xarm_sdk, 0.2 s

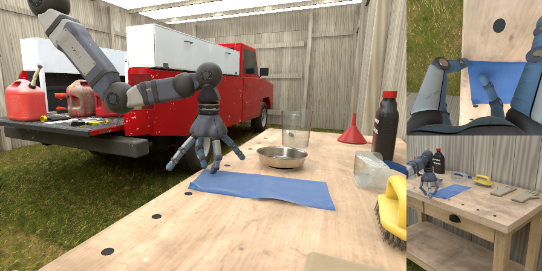R 455 117 119, 0 0 -100, 80 -60 0, 33, tips 0 -24 147, 114 0 129, 0 25 146, -114 0 129. Base. Camera 770 -535 347, -44 88 -19, 89 45 1
arm.set_servo_cartesian([455.4, 117.5, 118.7, -180.0, -0.1, 53.1])
arm.set_gripper_position(189)
arm.move_thumb(0.0, -24.1, 146.5)
arm.move_index(114.2, 0.0, 129.2)
arm.move_middle(0.0, 25.3, 146.2)
arm.move_ring(-114.3, 0.0, 129.2)
base.move(0.0, 0.0, 0.0)

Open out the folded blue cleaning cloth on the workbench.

arm.set_servo_cartesian([457.9, 115.5, 118.7, -180.0, -0.1, 53.2])
arm.set_gripper_position(145)
arm.move_thumb(0.0, -19.1, 146.5)
arm.move_index(114.1, 0.0, 129.2)
arm.move_middle(0.0, 21.3, 146.2)
arm.move_ring(-114.2, 0.0, 129.2)
base.move(0.0, -0.1, 0.0)
